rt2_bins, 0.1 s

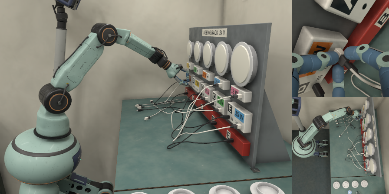R 649 298 943, 74 0 -68, -68 0 -74, 15, tips 0 -11 141, 16 6 144, -17 6 144. Base. Camera 323 -1001 1252, 5 96 -29, 100 -7 -4

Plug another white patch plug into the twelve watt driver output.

0 128 128 128 128 128 128 199 128 126 129 128 128 128 128 129 129 128 128 128
